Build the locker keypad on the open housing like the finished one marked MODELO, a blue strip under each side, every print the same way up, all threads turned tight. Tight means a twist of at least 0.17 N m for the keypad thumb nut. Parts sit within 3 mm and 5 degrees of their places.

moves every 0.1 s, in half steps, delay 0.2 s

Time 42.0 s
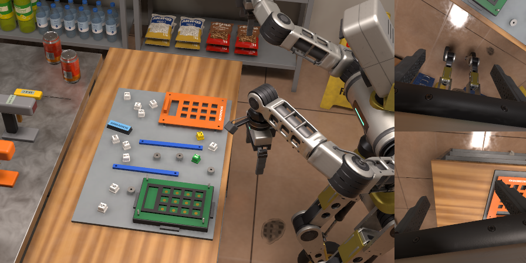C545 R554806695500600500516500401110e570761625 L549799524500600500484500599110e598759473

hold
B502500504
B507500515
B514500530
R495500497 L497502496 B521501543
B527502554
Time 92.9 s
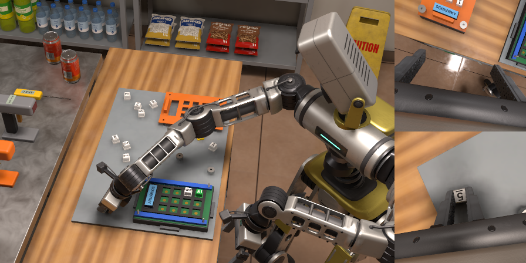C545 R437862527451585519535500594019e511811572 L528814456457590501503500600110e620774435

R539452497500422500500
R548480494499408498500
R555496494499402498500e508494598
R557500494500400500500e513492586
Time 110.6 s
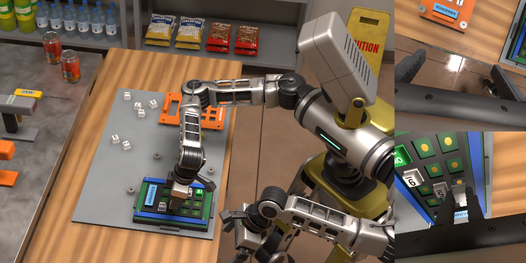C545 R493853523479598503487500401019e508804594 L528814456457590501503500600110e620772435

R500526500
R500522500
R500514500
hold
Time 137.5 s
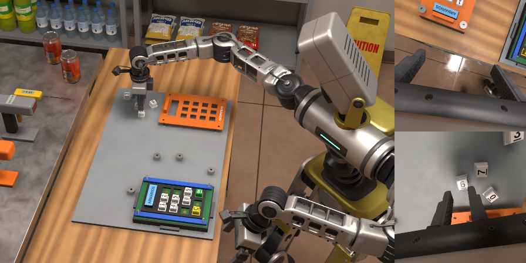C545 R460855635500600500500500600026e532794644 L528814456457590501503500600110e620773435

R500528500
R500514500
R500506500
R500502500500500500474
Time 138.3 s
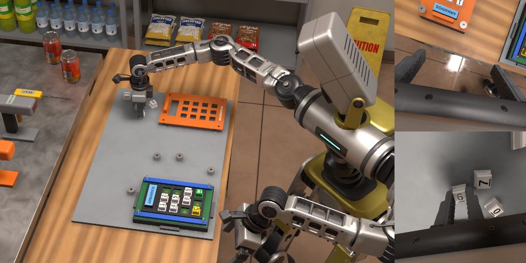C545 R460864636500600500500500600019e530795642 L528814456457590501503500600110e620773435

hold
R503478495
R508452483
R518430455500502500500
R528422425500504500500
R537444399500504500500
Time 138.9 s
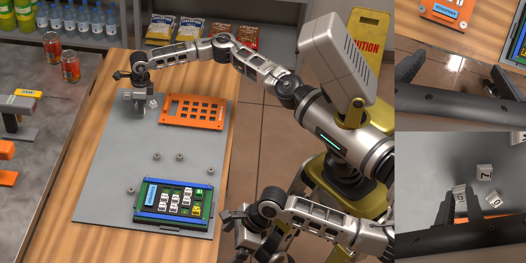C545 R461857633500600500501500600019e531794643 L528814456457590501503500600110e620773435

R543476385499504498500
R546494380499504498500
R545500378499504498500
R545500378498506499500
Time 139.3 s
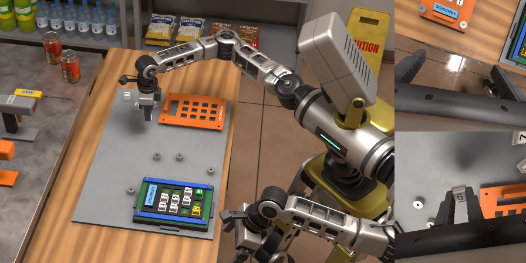C545 R469847610500600501504499600019e533792645 L528814456457590501503500600110e620773435

R545500378498506501500e465516467
R545502378500504500500e458514456
R545502378499504498500
R545500378499506498500
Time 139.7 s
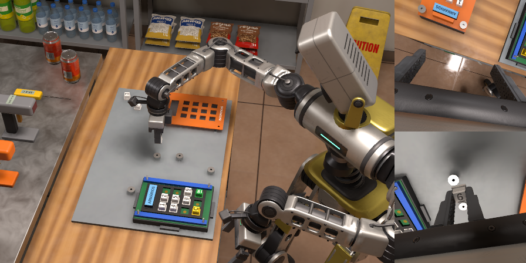C545 R479847583499600500507500600019e527796639 L528813456457590501503500600110e620772435

R546502380500506500500
R543508385500504500500
R540514394498504501500
R531524422
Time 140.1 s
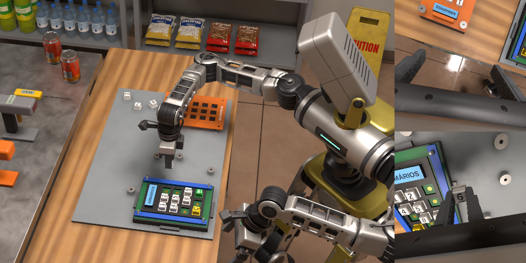C545 R489848556500600501511499599019e517800625 L528814456457590501503500600110e620773435

R519528453500502500500
R508520479499502498500
hold
R500500500
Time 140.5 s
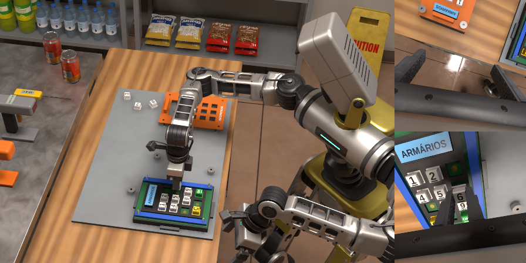C545 R495853541500600501513499599019e512805611 L528814456457590501503500600110e620773435

hold
R500502500
R498512501
R498522501
R500524500
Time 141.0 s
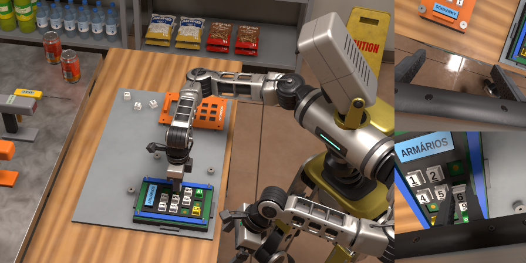C545 R495854541500600500513500599019e511805611 L528814456457590501503500600110e620773435

R502522499
R500514500
hold
hold
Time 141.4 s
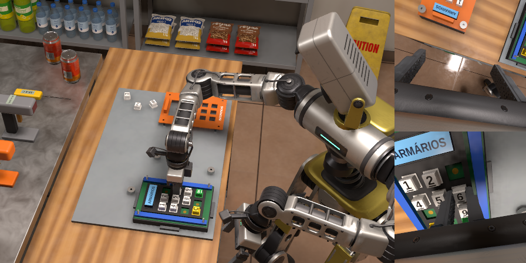C545 R495858541500600500513500599019e512807611 L528814456457590501503500600110e620773435

R500502500500500500510
R500502500500500500506
R500496500
R500474500
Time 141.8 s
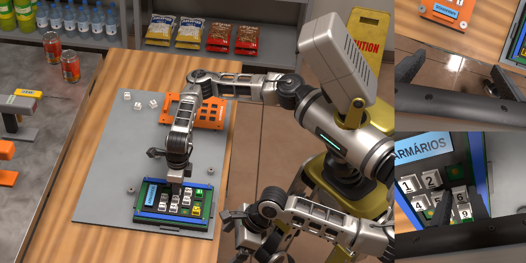C545 R495859541500600500513500599029e512807611 L528814456457590501503500600110e620773435

R499454502
R497452511500502500500
R494460529500506500500
R483478563500516500500
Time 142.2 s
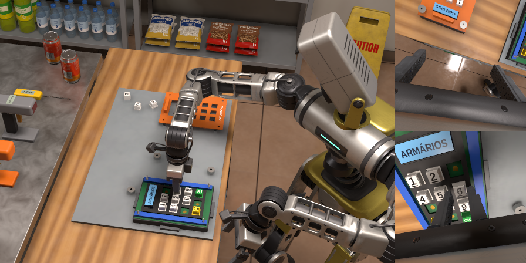C545 R495852541500600500513500599025e512805611 L528814456457590501503500600110e620773435

R477494597500524500509
R473500621500528500500
R470500630500528500500
R468500632500530500500
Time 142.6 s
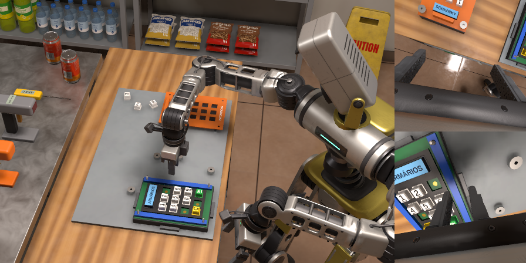C545 R491848558500600500527500596034e516802622 L528814456457590501503500600110e620773435

R468500632500532500500
R468500632502530499500
R468500632502530499500
R468500632500530500500
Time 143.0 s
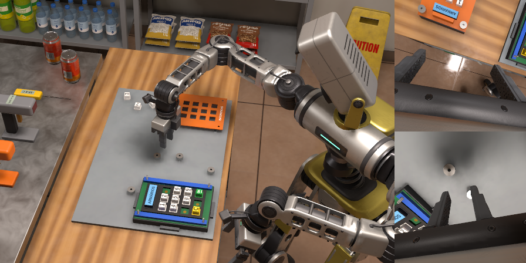C545 R484848587500600500549500587034e529795641 L528814456457590501503500600110e620773435

R468500632500530500500e543480531
R468500632500532500500e532492522
R470500630500532500500e523492514
R471502627502530501500e508494506
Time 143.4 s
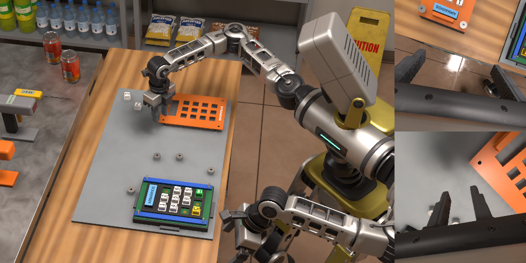C545 R477848617500600499568500574034e540788650 L528814456457590501503500600110e620773435

R473506619502526501500
R479516590502520499500
R485524555502512499500
R492518523501506502500
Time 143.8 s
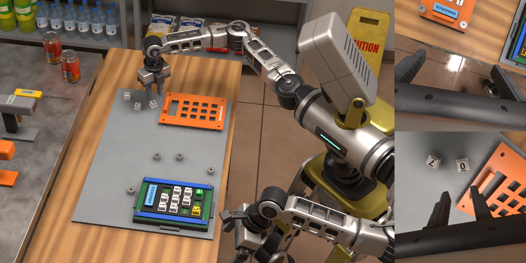C545 R472849644500600500582500557034e543787652 L528814456457590501503500600110e620773435

hold
hold
hold
hold
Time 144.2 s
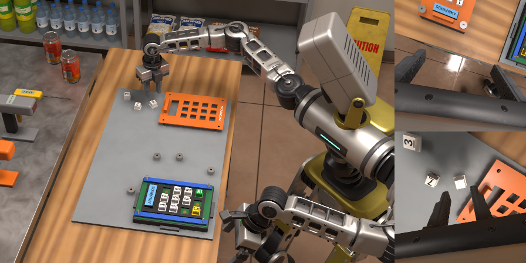C545 R470852649500600500584501554034e542788651 L528814456457590501503500600110e620773435

R500500500
R500512500
R500532500
R500546500499498498500
R498550501
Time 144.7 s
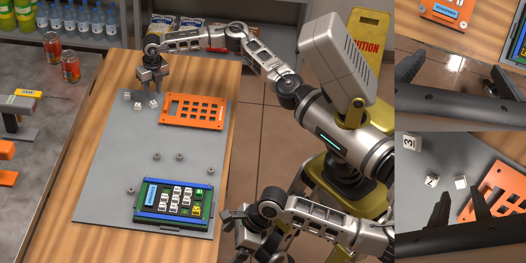C545 R470853649499600500584501554034e542788651 L528814456457590501503500600110e620773435

R500542500
R499526498
R500510500501500502466
hold
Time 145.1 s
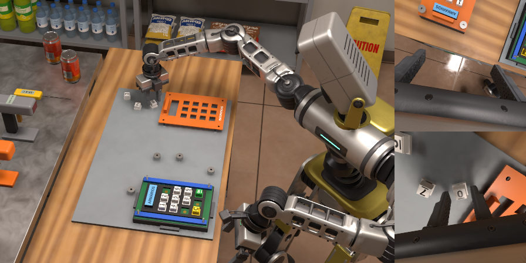C545 R470863649500600500584500554034e540789650 L528814456457590501503500600110e620773435

hold
R500500500
hold
hold
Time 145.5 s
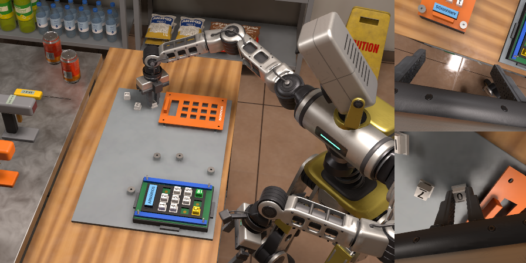C545 R470864649500600500584500554019e540789650 L528814456457590501503500600110e620773435

R502476493
R505450482500496500500
R517428453500490500500
R529418421499484498500
R536440396499478498500e517496509
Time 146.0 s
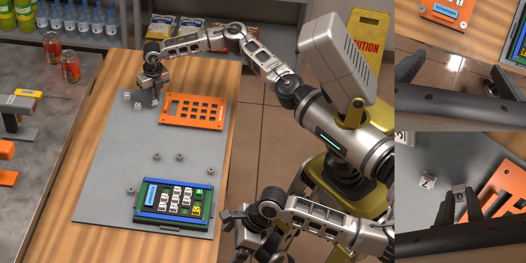C545 R471857646499600500583500556019e541788651 L528814456457590501503500600110e620773435

R542472381500476500500e503506503
R545492376500474500500
R544500374499474498500
R543504372499474498500
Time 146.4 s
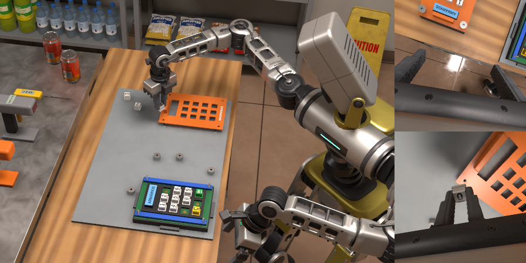C545 R479846622499600500572500569019e545787653 L528814456457590501503500600110e620772435

R543502372499474498500
R544500374499474498500
R545500376498474499500
R545502376498474501500
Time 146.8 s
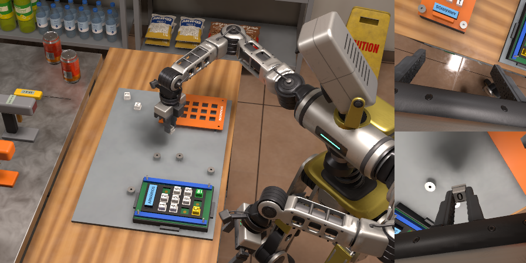C545 R489846594500600501557499582019e538789649 L528814456457590501502500600110e620772435

R544502374500474500500
R542500375499474498500
R543500377499474498500
R543500377498474501500
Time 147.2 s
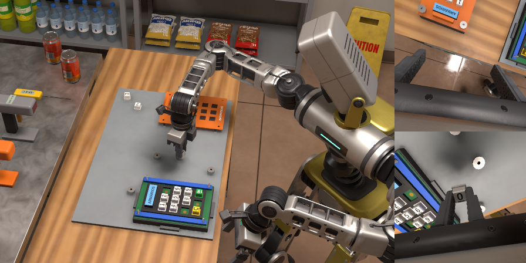C545 R499846566500600500539500592019e525796636 L528814456457590501502500600110e620772435

R543502379498474501500e454522393
R537510393500478500500
R531518414500482500500
R520528448498488501500
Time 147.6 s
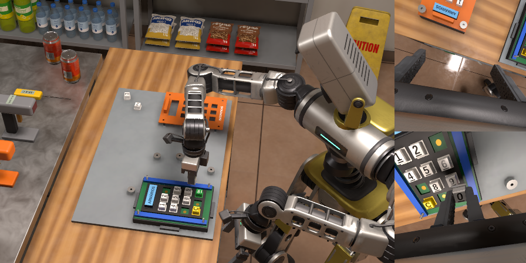C545 R508847540500600500520500598019e512803613 L528814456457590501503500600110e620773435

R508532479
R501520496
R500508500
hold
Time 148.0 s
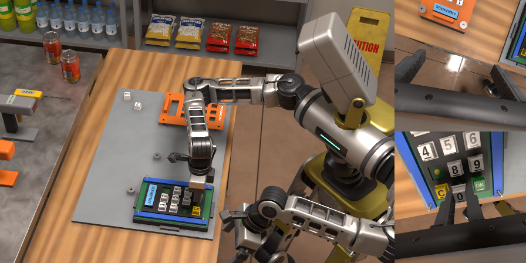C545 R511853530500600500513500599019e509807601 L528814456457590501503500600110e620773435

hold
R500510500
R500522500
R500526500
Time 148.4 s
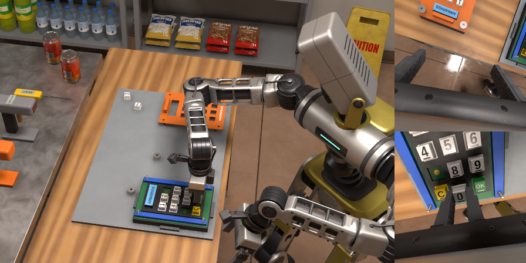C545 R511853530500600500513500599019e510808601 L528814456457590501503500600110e620773435

R500522500
R500514500
hold
hold
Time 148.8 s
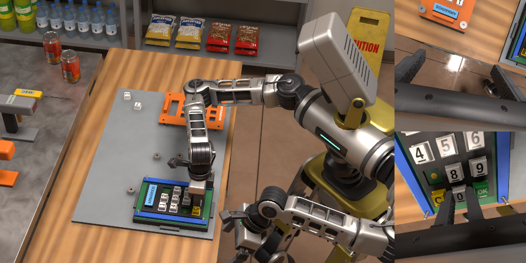C545 R511858530500600500513500599019e510810602 L528814456457590501503500600110e620773435

R500500500502500499510
R500500500502500499506
hold
R500500500
R500488500
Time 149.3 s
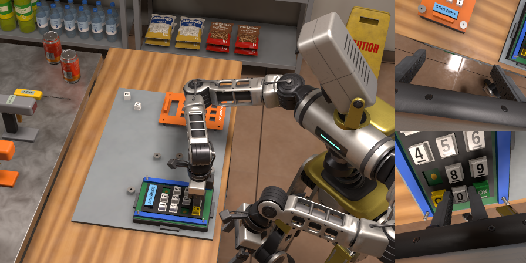C545 R511858530500600501513499599025e510810601 L528814456457590501503500600110e620773435

R500466500
R492450515498506501500
R482450537500514500500
R468464568500526500500
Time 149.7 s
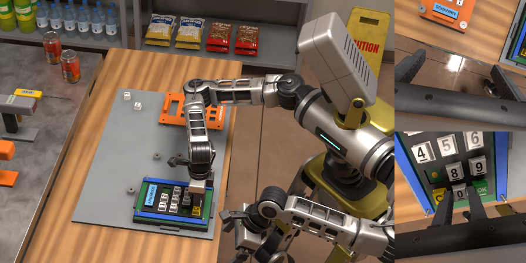C545 R511855530500600500513500599025e510808601 L528814456457590501503500600110e620773435

R453484595499538498500
R446498612499546498509
R443502617500548500500
R442500620502546499500
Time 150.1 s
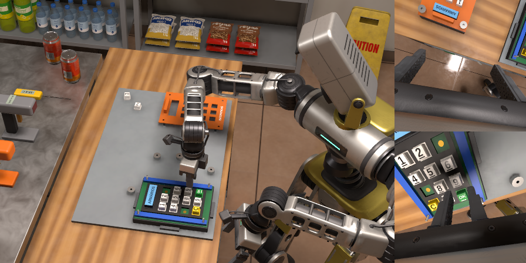C545 R504847544500600500532500595025e513804615 L528814456457590501503500600110e620773435

R442500620502546499500
R442500620501548502500
R444500619501548502500
R443500617500548500500
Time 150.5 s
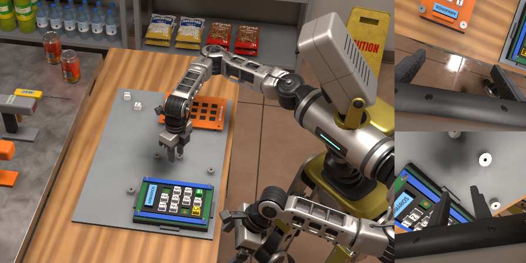C545 R492847570501600500564500577034e523798635 L528814456457590501503500600110e620773435

R441500618502548499500
R442500620502546499500
R442500620500546500500
R444500619501548502500
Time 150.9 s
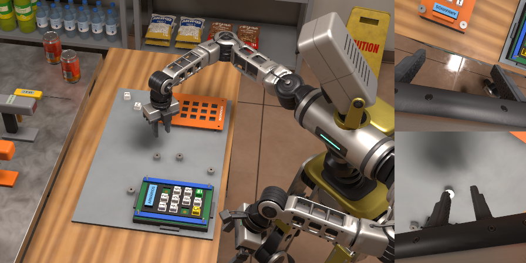C545 R479847597500600500588500548034e533792645 L528814456457590501503500600110e620773435

R443500617501548502500
R442504615502546499500
R443508611502544499500
R454514591501536502500
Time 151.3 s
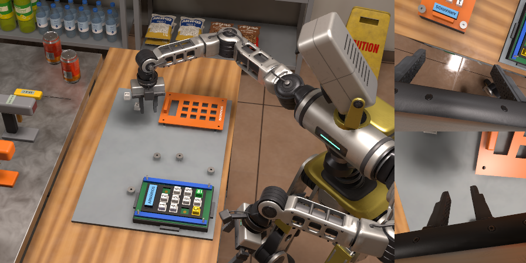C545 R466847624500600499599500513034e535791646 L528814456457590501503500600110e620773435

R468524562501526502500
R481524533502514501500
hold
hold
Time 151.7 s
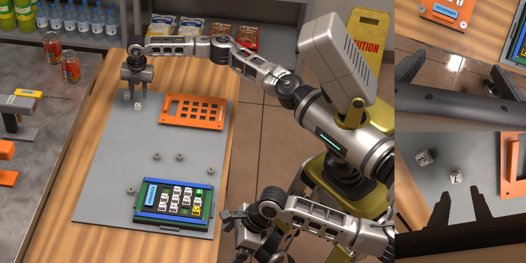C545 R457850644500600499599500485034e529795641 L528814456457590501503500600110e620773435

hold
R500500500500500500500
hold
hold
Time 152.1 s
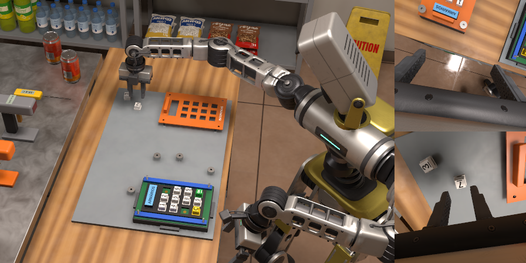C545 R456852645500600500599500484034e528796640 L528814456457590501503500600110e620773435

R500522500
R500544500
R500552500
R500546500
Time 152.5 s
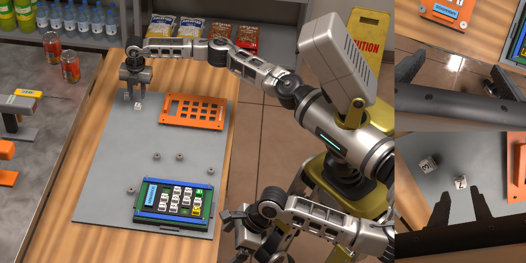C545 R456854645500600500599500483034e528796640 L528814456457590501503500600110e620773435

R500532500
R500518500500500500466
R500508500
hold
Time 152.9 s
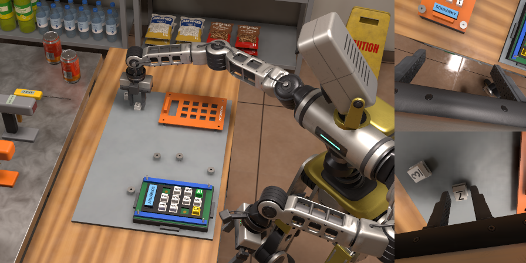C545 R456863645500600500599500484034e527798639 L528814456457590501503500600110e620773435

hold
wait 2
R503476495500496500500
R504450486500486500500
R513422465500462500500
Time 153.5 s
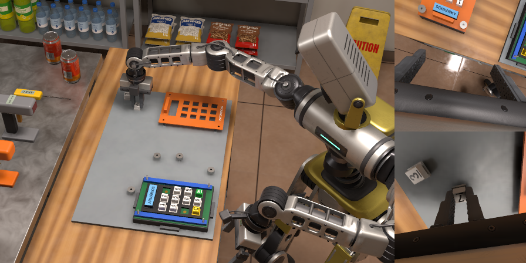C545 R456864646500600500599500484019e527799639 L528814456457590501503500600110e620773435

R522410441500436500500
R530430424500416500500
R533464413499404498500
R533488409499398498500
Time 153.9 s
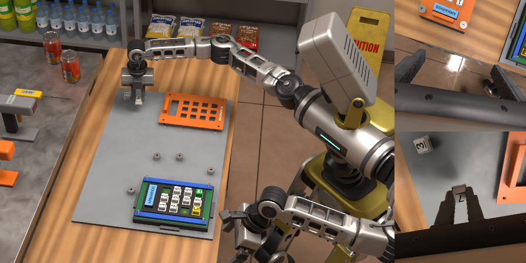C545 R459849638500600500599500512019e531794643 L528814456457590501503500600110e620773435

R533498409499398498500
R535500408498398499500
R535500406498398501500
R533500409500398500500
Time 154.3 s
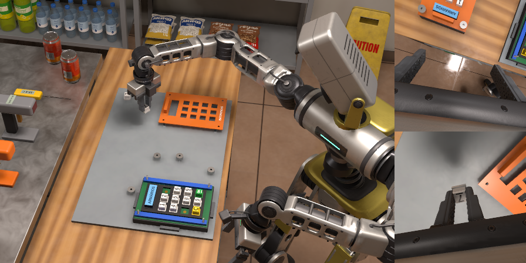C545 R466844618500600501563499577019e533792645 L528814456457590501503500600110e620773435

R533500409499398498500
R533500409499398498500
R533500409500400500500
R535500408498400501500
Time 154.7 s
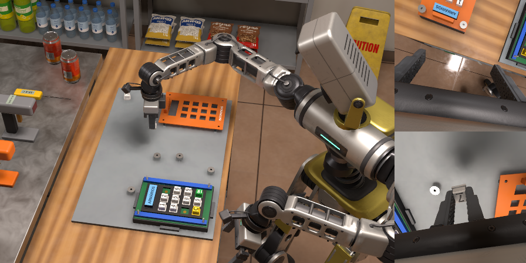C545 R474844598500600500489500599019e530794642 L528814456457590501503500600110e620773435

R535500408498398501500e467516460
R533500409499398498500e465516454
R533500409499398498500
R533502409500398500500
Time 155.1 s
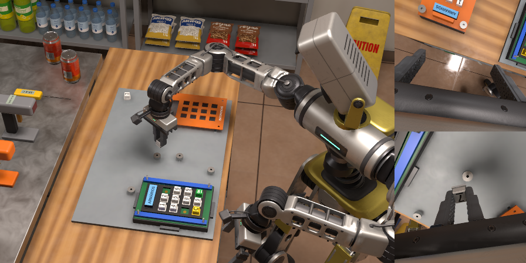C545 R481844577500600500422500563019e524799635 L528814456457590501502500600110e620773435

R533502409500398500500
R536500410500398500500
R536500410498400501500
R533500409498400499500
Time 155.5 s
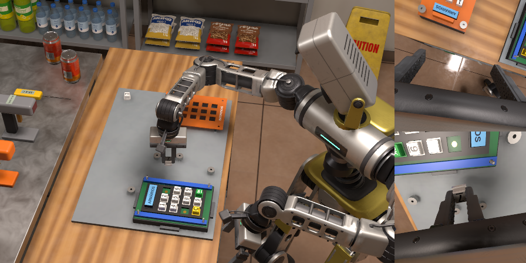C545 R489844557500600500401500489019e516803622 L528814456457590501502500600110e620773435

R533504409500398500500
R532518411500402500500
R531534420500410500500
R522538441498432501500
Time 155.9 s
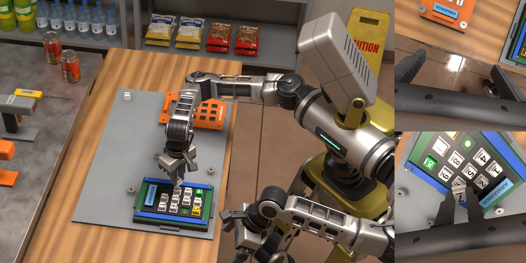C545 R496844536500600500437500422019e510807605 L528814456457590501502500600110e620773435

R514534462498458501500
R508522483500480500500
hold
hold
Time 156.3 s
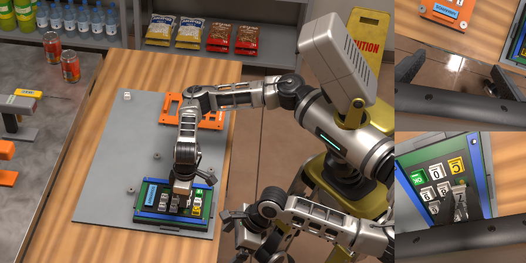C545 R501852523500600500484500401019e509810593 L528814456457590501503500600110e620773435

hold
R500512500
R500522500
R500526500
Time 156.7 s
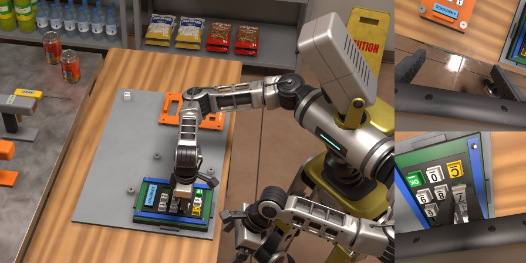C545 R502853522500600500487500401019e509811593 L528814456457590501503500600110e620773435

R500522500
R500514500
hold
hold
